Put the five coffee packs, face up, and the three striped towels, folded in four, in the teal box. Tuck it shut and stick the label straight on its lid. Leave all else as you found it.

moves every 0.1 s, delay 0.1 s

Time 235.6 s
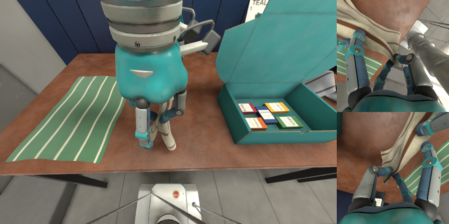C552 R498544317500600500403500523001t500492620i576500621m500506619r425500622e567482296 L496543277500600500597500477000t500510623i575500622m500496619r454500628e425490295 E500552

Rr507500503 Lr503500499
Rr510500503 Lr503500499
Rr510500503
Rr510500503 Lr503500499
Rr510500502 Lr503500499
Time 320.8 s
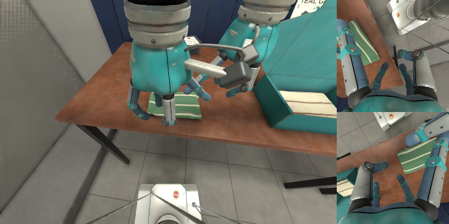C552 R533545300500600500471500596033t500477623i595500609m500523623r437500628e604491285 L498545282499600499528500404033t500523623i595500610m500477623r470500625e427497292 E500552

Lr502500498 B501498452
R501500502 L501500502 B501497441
R501499500 Lr501500499 B501496432
B501493430
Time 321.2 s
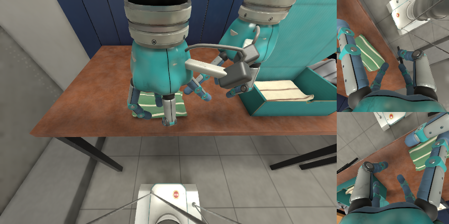C552 R533546300500600500471500596033t500477623i595500609m500523623r437500628e604491285 L498545282499600499528500404033t500523623i595500610m500477623r472500623e427497292 E500552

B501490429
B500488427
B500486428
B501483430
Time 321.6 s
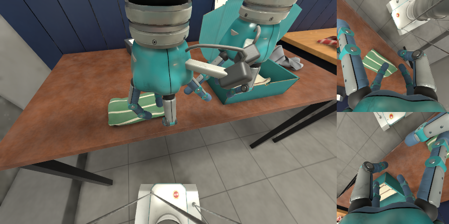C552 R533545300500600500471500596033t500477623i595500609m500523623r437500628e604491285 L498545282499600499528500404033t500523623i595500610m500477623r472500623e427497292 E500552

R501499499 L501499499 B501480435
B501478443
B502476446
B504474454
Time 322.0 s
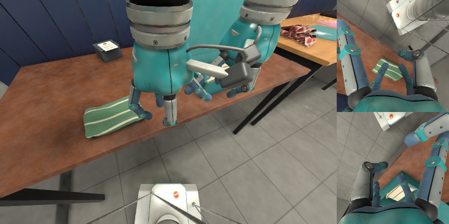C552 R534545300500600501471500596033t500477623i595500609m500523623r437500628e605491286 L499545282499600500528500404033t500523623i595500610m500477623r472500623e427497292 E500552

R500499501 B504472469
B504471486
B504470493
L499498497 B508470500
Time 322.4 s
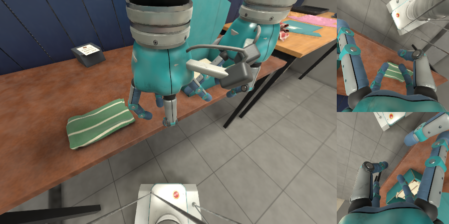C552 R533545300500600500471500596033t500477623i595500609m500523623r437500628e605491285 L499545282499600499528500404033t500523623i595500610m500477623r472500623e427497292 E500552

B518469503
R500500502 B531470515
B543471520
B552472522
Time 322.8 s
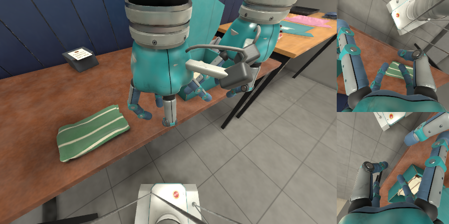C552 R533545300500600501471499596033t500477623i595500609m500523623r437500628e604491286 L498545282499600500528500404033t500523623i595500610m500477623r472500623e427497292 E500552

B558473522
B562474523
B563475524
L499499501 B561476524
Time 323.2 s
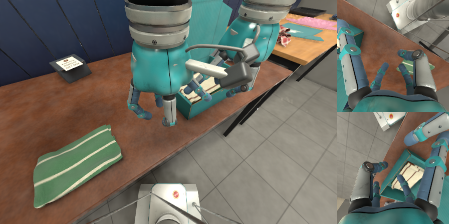C552 R533545300500600500471500596033t500477623i595500609m500523623r437500628e604491285 L498545282499600499528500404033t500523623i595500610m500477623r472500623e427497292 E500552

B556477524
B548478525
B538478525
B525479525
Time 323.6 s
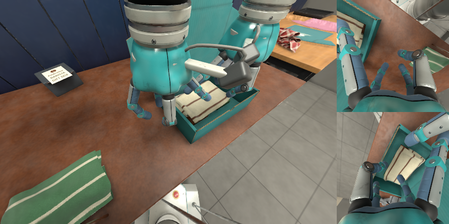C552 R533545300500600500471500596033t500477623i595500609m500523623r437500628e604491285 L498545282499600499528499404033t500523623i595500610m500477623r472500623e427497291 E500552

hold
L500498496
hold
hold
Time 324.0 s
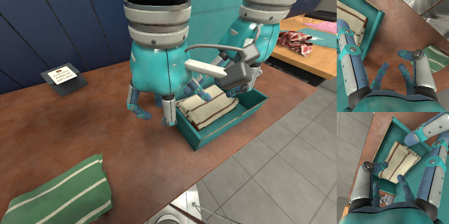C552 R533545300500600501471500596033t500477623i595500609m500523623r437500628e605491286 L498545282499600500528500404033t500523623i595500610m500477623r472500623e427497292 E500552

R501500501
hold
hold
hold
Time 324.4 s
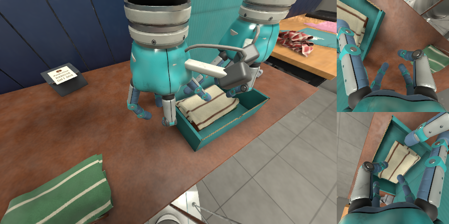C552 R533545300500600500471500596033t500477623i595500609m500523623r437500628e604491285 L498545282499600499528500404033t500523623i595500610m500477623r472500623e427497292 E500552

hold
hold
Lr504500501 B500500500
hold
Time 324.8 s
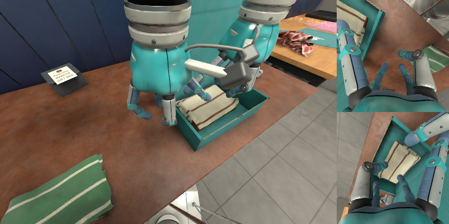C552 R533546300500600500471500596033t500477623i595500609m500523623r437500628e604491285 L498545282499600499528500404033t500523623i595500610m500477623r472500623e427497292 E500552

Lr509500497
Lr509500497
Lr509500497
Lr509500496
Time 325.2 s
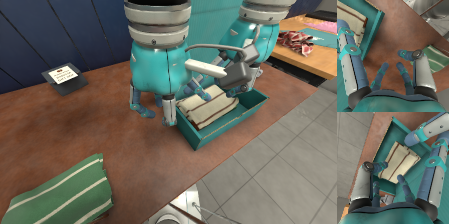C552 R533546300500600500471500596033t500477623i595500609m500523623r437500628e604491285 L498545282499600499528500404033t500523623i595500610m500477623r482500621e427497292 E500552

Lr508500496
Lr508500496
Lr508500495
Lr508500495
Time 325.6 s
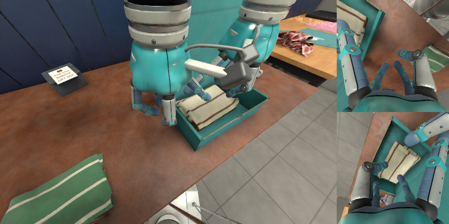C552 R533545300500600500471500596033t500477623i595500609m500523623r437500628e604491285 L498545282499600499528500404033t500523623i595500610m500477623r491500616e427497292 E500552

Lr508500495
Lr507500495
Rr496500499 Lr507500494
Lr507500494
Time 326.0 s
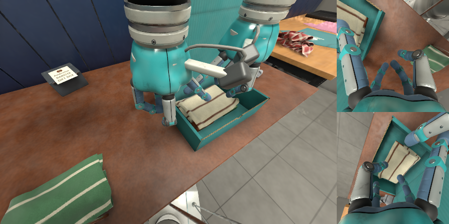C552 R533545300500600500471500596033t500477623i595500609m500523623r436500628e604491285 L498545282499600499528500404033t500523623i595500610m500477623r500500610e427497292 E500552

Rr510500503 Lr506500494
Rr510500503 Lr506500494
Rr510500503 Lr506500494
Rr510500502 Lr506500493
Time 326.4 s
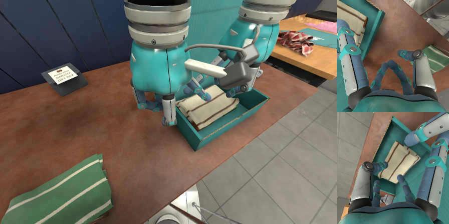C552 R533545300500600500471500596033t500477623i595500609m500523623r444500630e604491285 L498545282499600499528500404033t500523623i595500610m500477623r507500603e427497292 E500552

Rr510500502 Lr505500493
Rr510500501 Lr505500493
Rr510500501 Lr505500494
Rr511500501 Lr504500495
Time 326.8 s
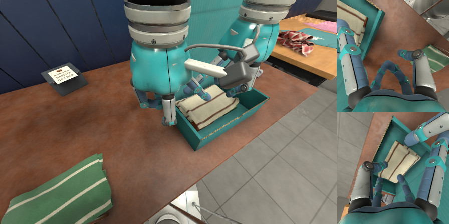C552 R533545300500600500471500596033t500477623i595500609m500523623r456500632e604491285 L498545282499600499528500404033t500523623i595500610m500477623r514500595e427497292 E500552

Rr511500500
Rr511500500
Rr511500500
Rr510500499 L501499500
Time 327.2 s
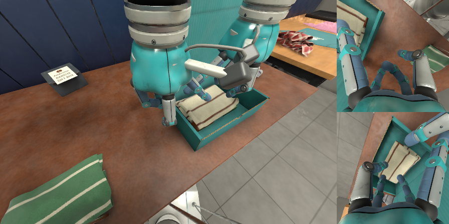C552 R533545300500600500471500596033t500477623i595500609m500523623r468500632e604491285 L498545282499600499528500404033t500523623i595500610m500477623r516500592e427497292 E500552

R504499502r510500499 L505499502
R508499506500499500500r510500498 L510499505500499500500
R512499510r510500498 L515499509
R516500513500498500500r510500498 L519500512501498500500
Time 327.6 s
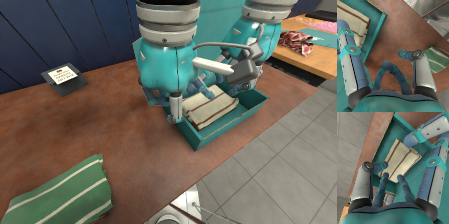C552 R536546303500600500470500596033t500477623i595500609m500523623r480500631e607490285 L502545285499600499529500404033t500523623i595500610m500477623r516500592e431496292 E500552

R519501516500498500500r510500497 L524501515501498499500
R521502517500498500500r510500497 L527502517500498499500
R522504518500498500500 L527504517500498500500
R523506518500498500500r506500498 L527506516501498500500
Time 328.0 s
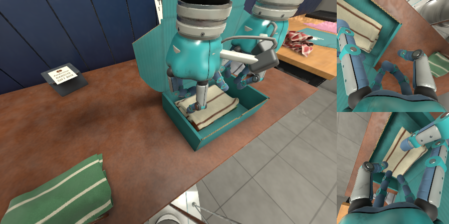C552 R545547311500600500467500595033t500477623i595500609m500523623r491500628e612488282 L513546292499600499532500405033t500523623i595500610m500477623r516500592e441495292 E500552

R523508516r504500498 L527508516
R523511515 L525511515500499499500
R520517513r502500499 L521518512
R516522510r502500499 L517523510
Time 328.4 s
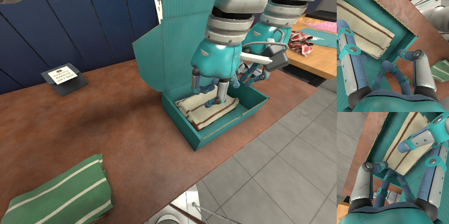C552 R555553318500600500466500594033t500477623i595500609m500523623r495500626e616489279 L524553299500600499534499406033t500523623i595500610m500477623r516500592e453495290 E500552

R512523506r502500498 L512523507
R508521505 L508520504501500500500
R505516503r502500498 L505515502
R503510501r503500498 L503511501
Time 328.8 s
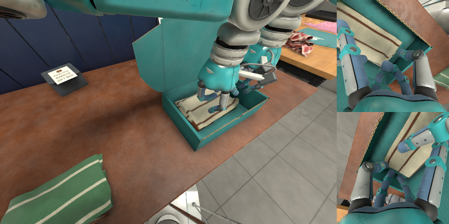C552 R559563320500600499466501594033t500477623i595500609m500523623r498500624e616493277 L529562301500600500534500406033t500523623i595500610m500477623r516500592e459497286 E500552

R502505500r504500497 L501505500
hold
Rr503500498
Rr503500498
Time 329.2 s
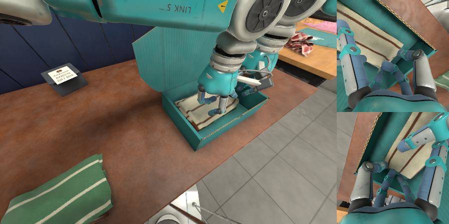C552 R560565320500600500466500594033t500477623i595500609m500523623r502500621e616494277 L529564302500600500534500406033t500523623i595500610m500477623r516500592e459498286 E500552

Rr503500498 L500499499
R500500499r502500498 L500501499
R500503499 L500504499
R500506499r501500498 L500506499
